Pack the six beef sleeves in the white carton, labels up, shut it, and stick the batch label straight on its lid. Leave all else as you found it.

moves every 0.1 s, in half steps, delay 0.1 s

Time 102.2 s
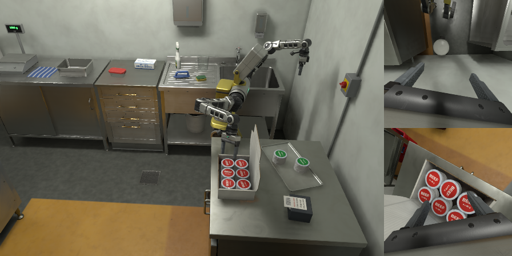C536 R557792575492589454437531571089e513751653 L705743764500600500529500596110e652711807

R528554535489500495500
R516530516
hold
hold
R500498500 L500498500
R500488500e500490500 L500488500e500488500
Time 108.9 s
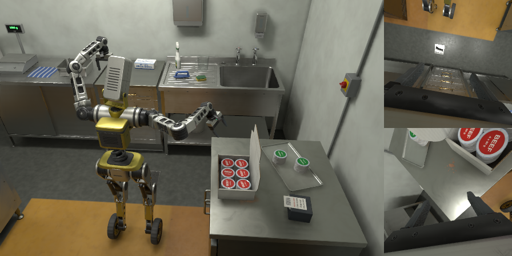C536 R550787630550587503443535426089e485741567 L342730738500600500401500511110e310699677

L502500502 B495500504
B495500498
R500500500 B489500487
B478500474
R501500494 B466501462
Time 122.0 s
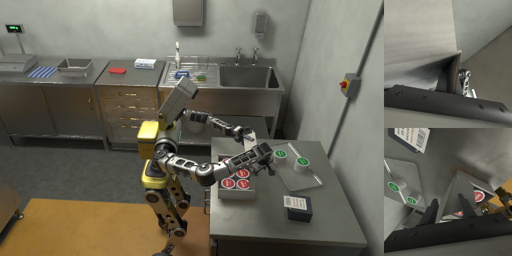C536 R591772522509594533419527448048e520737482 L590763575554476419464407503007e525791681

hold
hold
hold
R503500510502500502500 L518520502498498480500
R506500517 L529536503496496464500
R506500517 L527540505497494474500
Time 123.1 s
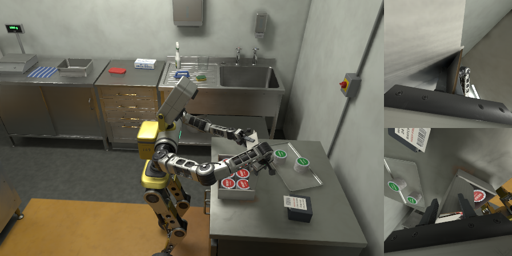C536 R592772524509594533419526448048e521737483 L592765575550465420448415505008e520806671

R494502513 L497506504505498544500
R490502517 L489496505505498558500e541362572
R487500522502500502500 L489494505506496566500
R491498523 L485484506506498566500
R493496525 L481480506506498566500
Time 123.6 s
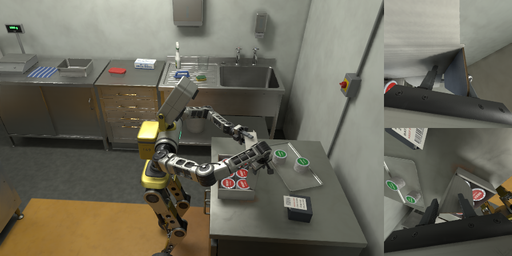C536 R590772526508594533419526448048e520737482 L589763576559492420488401501048e529772686

R493496527 L477478511506500564500
R489498528 L474476515505500560500
R489498524 L469474528502500550500
R492498515 L458470554502500530500
L454472572504500514500
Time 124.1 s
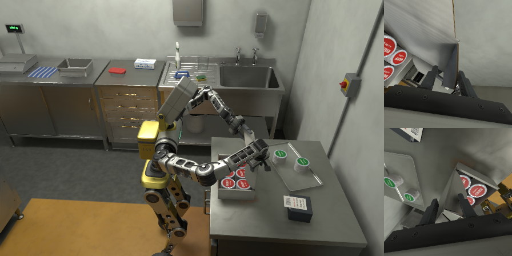C536 R588772531508594533419526448048e520737482 L582757581556525421538408498048e522742693

L465476573511496505500
L496482567523492503500
L537488568537488506500
L573494568549486508500
L601506564558486515500
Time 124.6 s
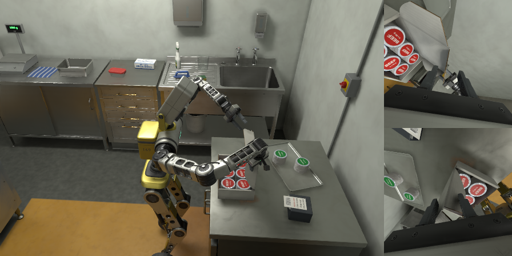C536 R587772532508594534419526448048e520737482 L582752600559543432544412483048e512733698

L609516551555492521500
L598530526540506531500
L581540504523516539500
L559546491518516544500
L539550487518512546500
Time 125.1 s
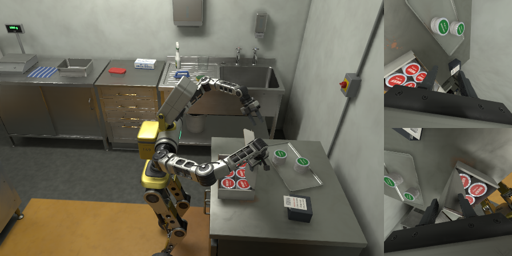C536 R587772532508594534419526448048e520737482 L606758608540578453562439452048e531729676

L522552485520510544500
L506554487521506540500
L497550490518504532500
L496532497510500519500
hold
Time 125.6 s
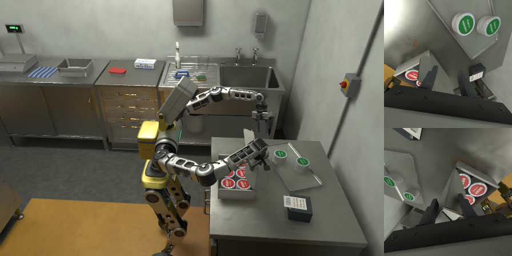C536 R587772532508594534419526448048e520737482 L609771604506594465574473439048e542733654

hold
hold
hold
L498500500
L482502500500502500500e491488521
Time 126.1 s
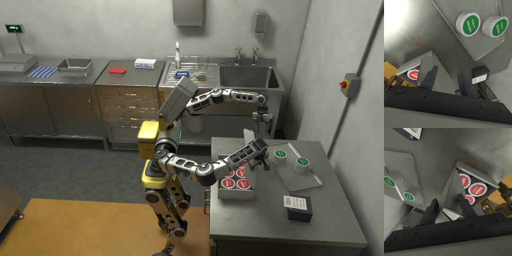C536 R587772532508594534419526448048e520737482 L609772604505594466575474439048e542733654

L464504500
L452502500
L447502496500502500500
L450502488
R500500500 L451502478500500500500
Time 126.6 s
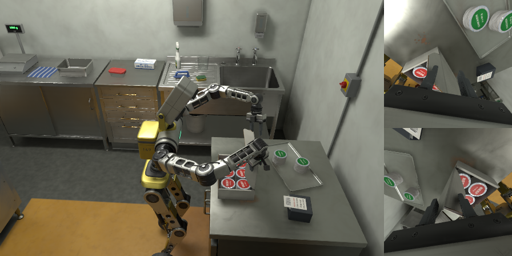C536 R587772532508594534419526448048e520737482 L597773604505594466574473438048e537730665

R501500492 L458502467e491486507
R500500484 L469502458e497486492
R499500478 L484498454
R500500480 L497494456
R501500488 L500496470
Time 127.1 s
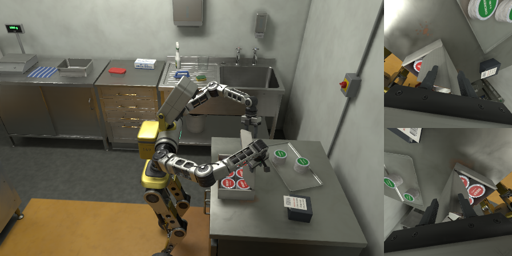C536 R587772529508594534419526448048e519737481 L591772596506594467574474438048e536727665

hold
hold
hold
R474510503 L477506497
R448520504 L452516500
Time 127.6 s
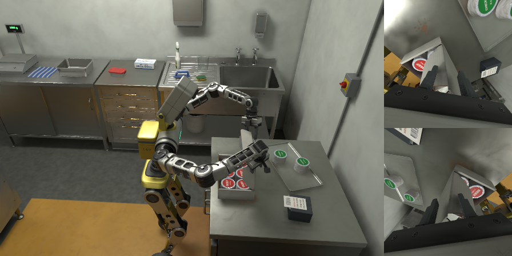C536 R585773528508594534419526448048e517737479 L589773594505594467574474438048e537727664

R432530506 L434528502e477498545
R430538507 L430538501e477498543
R432548506 L432548500e481504539
R438556504 L437556500e486510534
R446564503 L446566501e493516525
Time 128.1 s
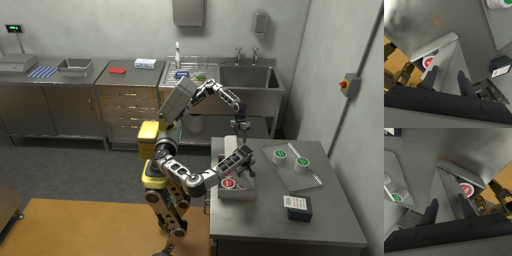C536 R568784529509594534419526448048e506743467 L572783595506594466574473438048e531728675

R456568503 L454570500e496518521
R466564502 L466566498e501520512
R476552503 L475556497e503518508
R488530501 L488534498e502510504
R496510500 L496514499
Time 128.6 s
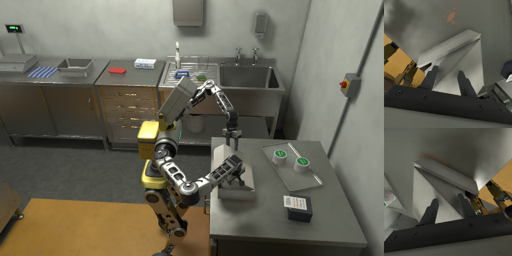C536 R560798530509594534419526448048e501748463 L564797595505594466574474438048e531732678

hold
hold
hold
hold
R499500490 L510490513500502500500
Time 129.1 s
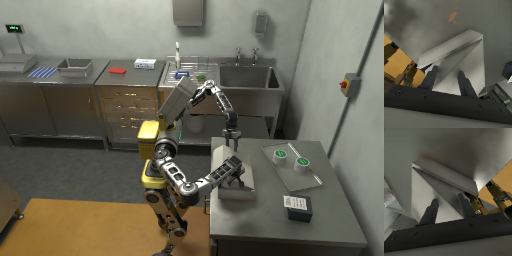C536 R560798530508594534419526448048e501748463 L564798595505594466574474438048e531732678

R498500482 L516478528504506498500
R498500486 L510474529517518490500
L492474517530532484500
R500502496 L462460499535546475500e494446467
L431448482533554472500e485434464
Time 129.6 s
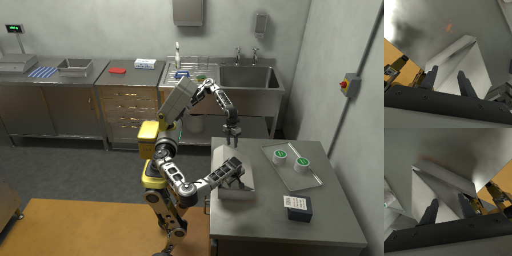C536 R559798528509594534419526448048e499748462 L562790600510598482555479419048e529725676

L410452459531558470500e488434449
L404470439527560473500e497440428
L412496426523556477500e504448405
L426516424522548483500
L452534439517534488500
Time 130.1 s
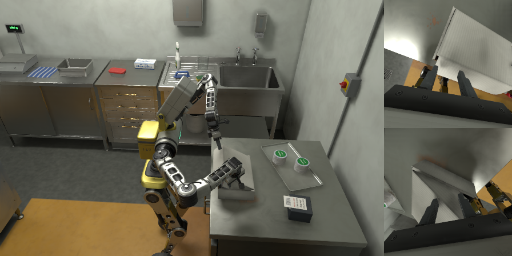C536 R559798527509594534419527448048e499748462 L539785585528596496504495400048e529710655

L479546460511522493500
L504556481506512497500
L521558491e519522475
L536548498
L542534499
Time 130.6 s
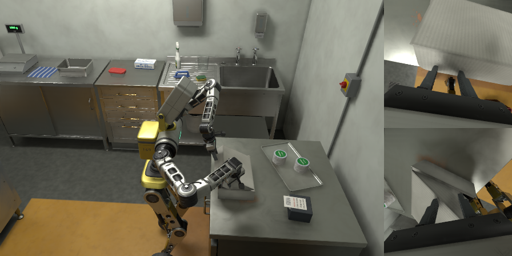C536 R559798527509594534419526448048e499749462 L540798579531595499493501400048e534714644

R500508500 L528530499
R498516500 L510530499
R496522500 L498530500
R496522500 L496530500
R498522500 L496528500
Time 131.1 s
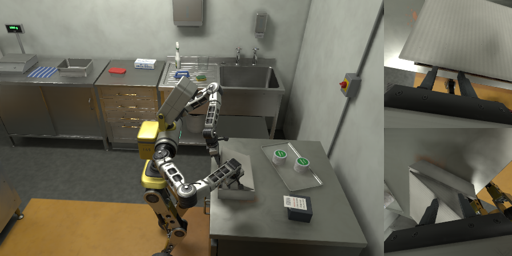C536 R559801527509594534419527448048e499750462 L543806579531595498494500400048e537719642

R498520500496502502500 L494522501
R496518499485502506500 L482508500
R494516499473504509500 L468492502
R492516499465504510500e546474531 L458476503e483472494
R488520501461504511500e551472538 L454466504
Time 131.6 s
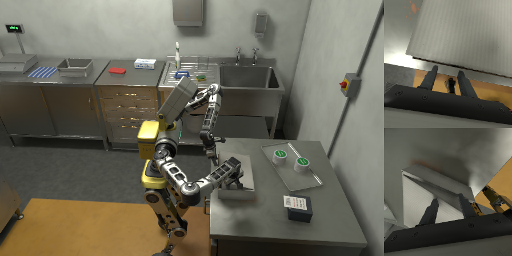C536 R558805527505598518416514447048e505747466 L537807579531595498494500400048e536717640

R488522503465502510500 L458456503
R489524505471502508500 L464452502
R489524507478500505500 L472452501
R489522507486500504500 L478458501
R493514505492500503500 L488474501
